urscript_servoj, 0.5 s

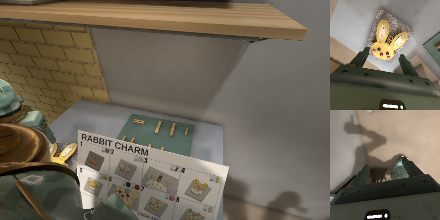R joints -5 24 21 126 157 141 3, 334 -398 83, 21 1 -98, -83 -52 -18, 91. L joints 76 136 -100 114 114 -73 -129, 80 609 163, 0 0 -100, 81 -58 0, 84. Torso joints 379. Base. Head 40 41. Camera 116 54 604, 58 48 -66, 64 -77 0
servoj([-0.0795, 0.4226, 0.3599, 2.2015, 2.7404, 2.4564, 0.0554]) # right
rq_move(45) # right
servoj([1.3232, 2.3749, -1.7536, 1.9965, 1.9862, -1.2825, -2.2530]) # left
rq_move(61) # left
set_torso([0.379])
set_base([0.000, 0.000, 0.0000])
set_head([0.6989, 0.7207])

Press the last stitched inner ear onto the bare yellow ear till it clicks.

servoj([-0.0792, 0.4225, 0.3606, 2.2010, 2.7412, 2.4560, 0.0549]) # right
servoj([1.2973, 2.4247, -1.7282, 2.0785, 1.9922, -1.2845, -2.2232]) # left
rq_move(0) # left
set_head([0.6960, 0.7207])
